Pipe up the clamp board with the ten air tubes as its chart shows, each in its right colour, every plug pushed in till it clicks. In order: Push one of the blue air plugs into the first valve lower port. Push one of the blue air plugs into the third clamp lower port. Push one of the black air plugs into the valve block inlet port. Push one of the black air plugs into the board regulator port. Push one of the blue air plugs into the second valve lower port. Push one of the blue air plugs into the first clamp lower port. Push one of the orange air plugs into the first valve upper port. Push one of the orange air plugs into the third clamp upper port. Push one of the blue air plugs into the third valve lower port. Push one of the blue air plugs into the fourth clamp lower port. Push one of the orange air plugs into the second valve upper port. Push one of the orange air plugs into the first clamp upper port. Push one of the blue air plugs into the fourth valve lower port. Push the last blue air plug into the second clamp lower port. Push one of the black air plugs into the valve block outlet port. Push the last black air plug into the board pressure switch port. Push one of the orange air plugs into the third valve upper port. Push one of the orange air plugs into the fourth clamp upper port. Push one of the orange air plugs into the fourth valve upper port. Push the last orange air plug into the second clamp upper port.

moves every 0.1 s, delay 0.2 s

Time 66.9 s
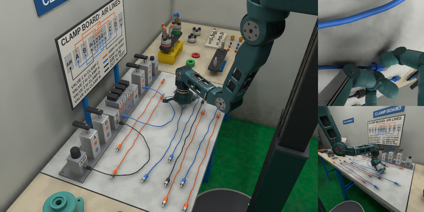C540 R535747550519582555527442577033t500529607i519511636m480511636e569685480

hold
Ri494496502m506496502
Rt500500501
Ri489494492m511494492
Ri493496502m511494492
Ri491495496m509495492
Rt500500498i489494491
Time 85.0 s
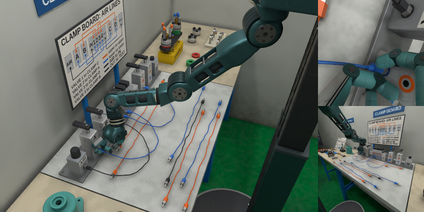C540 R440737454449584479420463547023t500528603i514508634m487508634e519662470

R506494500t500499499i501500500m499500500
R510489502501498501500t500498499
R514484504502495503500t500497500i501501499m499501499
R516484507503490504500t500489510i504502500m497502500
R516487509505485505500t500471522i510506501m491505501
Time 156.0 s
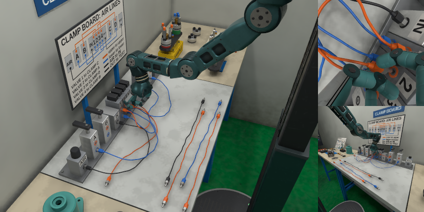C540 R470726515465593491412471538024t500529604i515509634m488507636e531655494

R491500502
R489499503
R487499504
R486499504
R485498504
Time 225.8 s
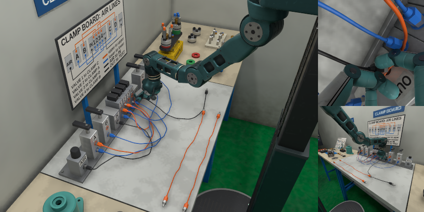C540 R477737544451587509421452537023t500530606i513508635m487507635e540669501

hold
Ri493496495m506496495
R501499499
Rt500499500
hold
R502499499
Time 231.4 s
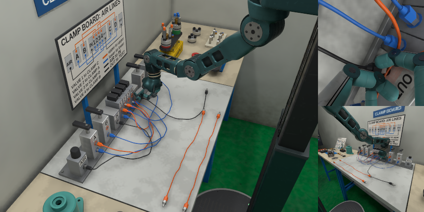C540 R477737544449586499421454539023t500528604i513508635m487507635e538664507

R504495500501500501500t500454529i506503501m493504502
R507489501503500502500t500457521i507504499m493504499
R511485500503500503500t500469510m492504499
R511480500504500505500t500482504i502501499m497502499
R511480500505500505500t500497501m500500499
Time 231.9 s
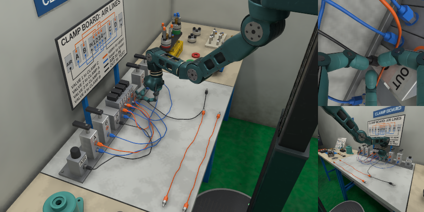C540 R479733544448585501421452538024t500482635i519511637m481511637e540667505

R508487499t500504500
Rt500506499
hold
R499500501
Rt500506504
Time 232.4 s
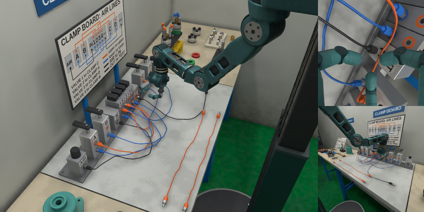C540 R483727544444582505424446536030t500476637i520511636m480511636e547673500

Rt500507507
Rt500511502
Rt500519490
Rt500519489
Rt500518488
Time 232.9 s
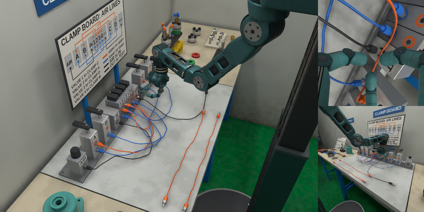C540 R483726544444582505424446536023t500486641i520511636m480511636e547673500

Rt500516487
Rt500515486
Rt500514487
Rt500512488
Rt500511488
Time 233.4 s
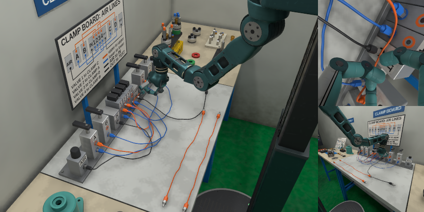C540 R483727544444583505424446536024t500515620i520511636m480511636e547673500

Rt500509491
hold
R500501500
R497504500498501499500t500501500
R494508499496502497500t500500501
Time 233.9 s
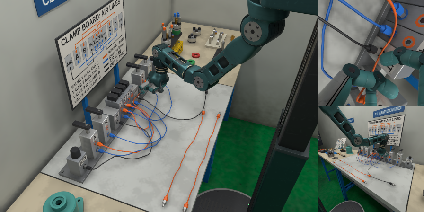C540 R483727544444583505424446536033t500529606i520511636m480511636e547673500

R491515499495502496500
R490522498496502497500
R493519498497501498500
R497512498
R499506499
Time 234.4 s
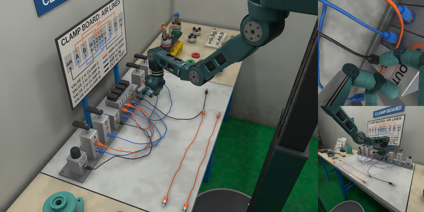C540 R479734544448585501423452541034t500529607i520511636m480511636e542669503

R500503499
hold
hold
hold
Ri494496502m506496502
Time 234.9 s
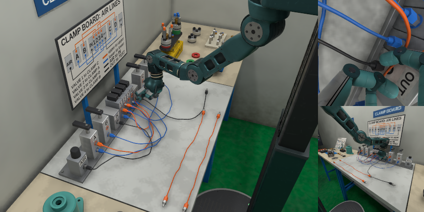C540 R479736543448585501422453542034t500529607i520511636m480511636e541668504

hold
Ri489494492m511494492
Ri489494492m511494492
Ri489494491m511494491
Ri489494491m511494491
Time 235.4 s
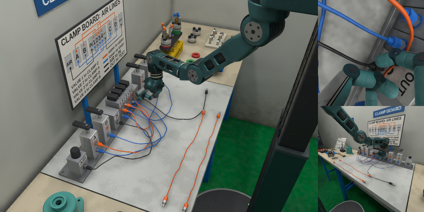C540 R479737543448585501422453542025t500529607i514508636m486508636e541668504

hold
hold
Rt500500497
hold
hold
R497499501
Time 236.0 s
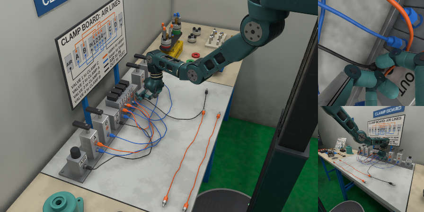C540 R479737543448586501422453542025t500529605i514508635m485508636e541668504

R494498503
R491498505
R488499505
R486498506
R485499506t500500502
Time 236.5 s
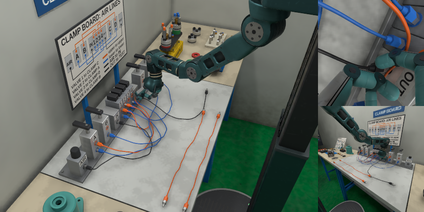C540 R478737544449586500422453542025t500529604i514508634m485509635e539666506

R487498505501500501500
Rt500499499
R492499504
R493499503
R497499502
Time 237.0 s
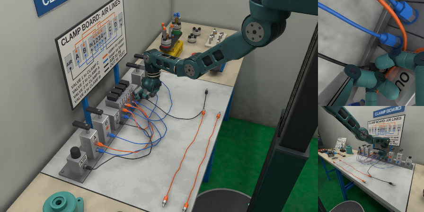C540 R475736545448586501422453542025t500529604i514508634m485509635e537663507

R502499500
R505499499
R506499498t500501501
R506500498t500501502
R504500498t500501502
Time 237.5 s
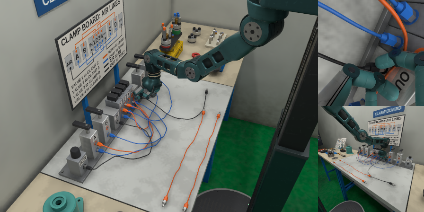C540 R476736545448585501423452542025t500528603i514508634m485509635e539666506

hold
Rt500500498
Rt500499498
hold
R500499500
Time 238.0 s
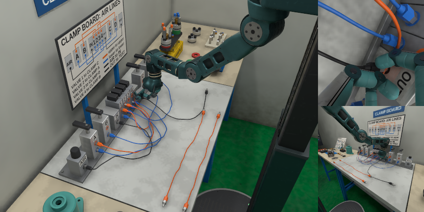C540 R477736544448585501423452542025t500529604i514508634m485509635e539666505

R496498500
R492497500
R489497502
R487498504
R485498505t500501503
R485498504t500501502
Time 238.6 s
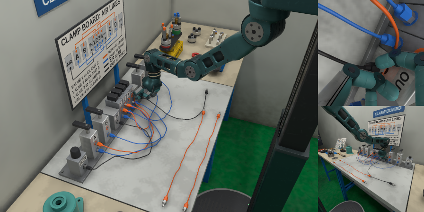C540 R476736544449586501422453542025t500528603i514508634m485509635e538665506

Rt500500499
R487498504
hold
R489498503
R494498501
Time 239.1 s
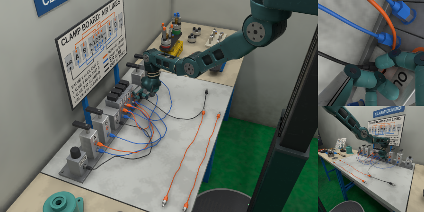C540 R475736545449586501422453542025t500529604i514508634m485509635e536662508

R498498499
R500498498
R501498497t500501502
Rt500501503
hold
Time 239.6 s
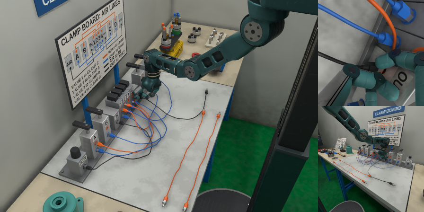C540 R475736545448585501423452542025t500529603i514508634m485509635e538665506

Rt500499498
hold
R502499497
R504499497
R507499496
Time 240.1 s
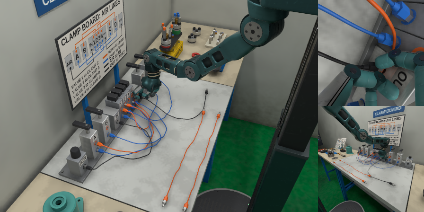C540 R475736545448585501423452542025t500529604i514508634m485509636e538665506

R509499494
R513500493
R516500493
R518499493
R518500493
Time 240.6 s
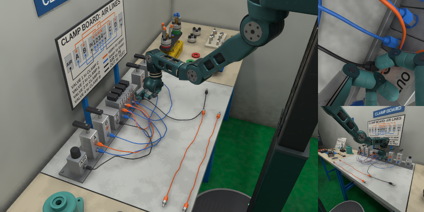C540 R479736543448586501422453542025t500528603i513508634m485509636e541668503

R515501494
R510500496
R506500497
R503500499
hold
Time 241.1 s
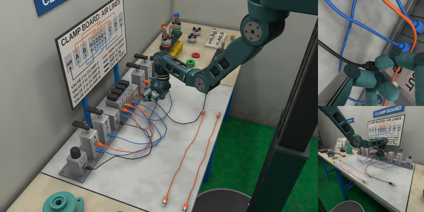C540 R487736539448585501423452542025t500528603i513508634m485509636e549675498

hold
hold
R497501502503499500500
R493501504507498500500
R489502506509498501500
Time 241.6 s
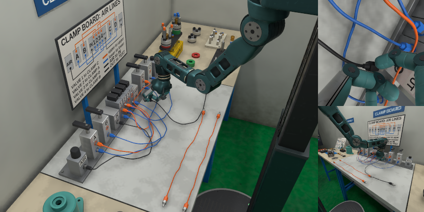C540 R487736539448585501423452541025t500528603i514508634m485509636e549675498

R486502507510499501500
R485502507508500501500
R487501506505501501500
R490500505
R494499503
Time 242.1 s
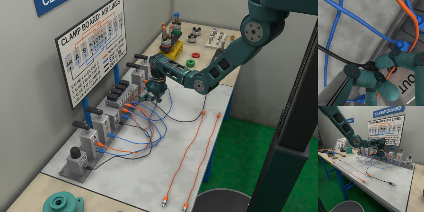C540 R481737543447584513422446532025t500528603i513508634m485509636e547675497

R497496502
R500494500
R500490500
R500488499
R500486500
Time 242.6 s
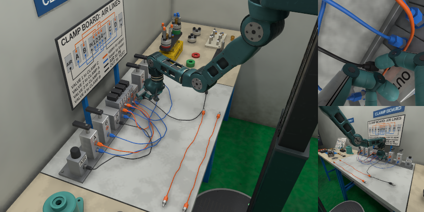C540 R479735544447583514423445532025t500528603i513508634m485509636e545673498

R501486500
R501489500
R501493500
R501499499
R502504499499500498500
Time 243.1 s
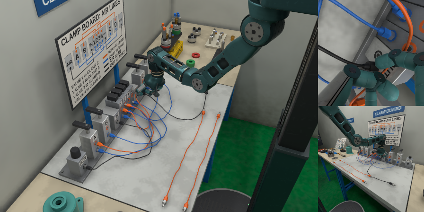C540 R479728544447583514423445532025t500528603i513508634m485509636e545673497

R504510498498500497500
R504514497498500496500
R504514497499500496500
R502511498499500496500
R501507499499500497500
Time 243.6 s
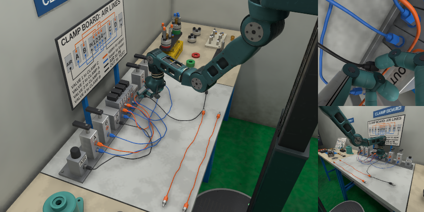C540 R481733543451586512420450534025t500528603i513508634m485509636e544673498

R500504500
hold
hold
hold
R500503501504500505500
R500505502508500511500
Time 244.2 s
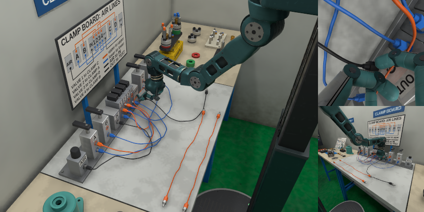C540 R481736543453588511419453534025t500528603i513508634m485509636e543672499

R501506503511500515500
R500505504512501516500
R499506505512502516500
R498506506513502515500
R496506506512502515500
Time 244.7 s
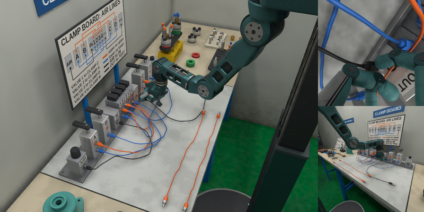C540 R481738544438575523430434526025t500528603i513508634m485509636e552679491

R495505506511502514500
R496504504508502511500
R498501502505502507500
R499498501503501504500
R499495501
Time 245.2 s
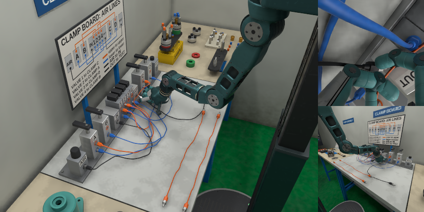C540 R478740548423552538449415513025t500528603i513508634m485509636e561683484

R499492500
R500490500
R501490499
R502489499
R504489498
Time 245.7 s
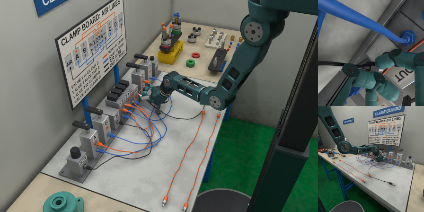C540 R478737548422548540452413512025t500528603i513508634m485509636e562684482

R506488497
R510488495
R513488493
R515488493
R515489493
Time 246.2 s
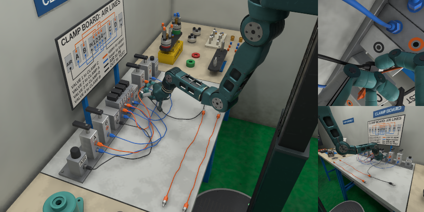C540 R481731547422548540452413512025t500528603i513508634m485509636e565685480

R512492494
R508495496
R504498498
hold
hold
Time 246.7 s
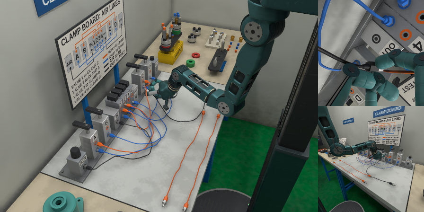C540 R487726543422548540452413512025t500528603i513508634m485509636e570686475

hold
R504500499500501501500
R510500497500502502500
R519502495
R526504494
R530507494499499500500
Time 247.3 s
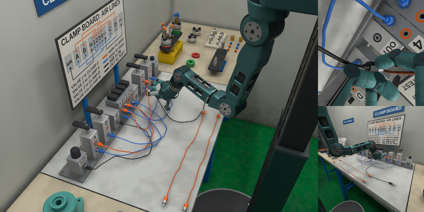C540 R489726543422547541454412512025t500528603i513508634m485509636e572687474

R532510495498499500500
R530512495497499498500
R527513496496499495500
R522514496494499491500
R516513497493499487500
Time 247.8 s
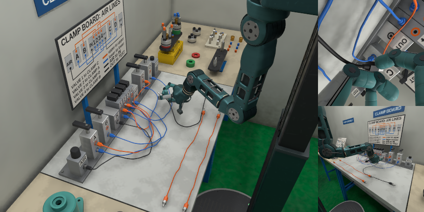C540 R505730540422549539453413514024t500528603i513508634m485509636e579687466

R511513498492499484500
R508513498491499483500
R505512498490499484500
R504509498490499486500
R506506497492500488500
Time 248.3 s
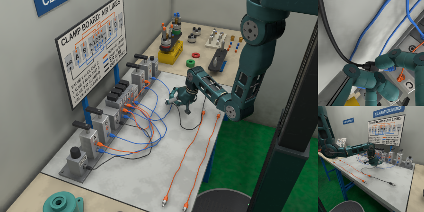C540 R514738538435570529434429524025t500528603i513508634m485509636e576687470

R509504495495500490500
R512503493
R515501492
R515499492
R511498494
